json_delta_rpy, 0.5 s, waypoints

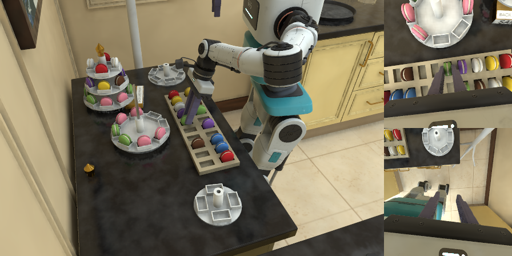R 240 -179 249, 0 0 -100, 0 -100 0, 50. L 404 264 35, 30 7 -95, 21 -98 -1, 21. Base. Camera 472 1120 707, -7 -76 -64, -99 10 -1

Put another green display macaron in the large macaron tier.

{"right": {"position": {"x": 0.0, "y": 0.1, "z": -0.1}}, "left": {"position": {"x": 26.8, "y": -6.1, "z": 61.2}, "rotation": {"roll": -0.2, "pitch": -0.3, "yaw": -11.0}, "grip": 0.12}}
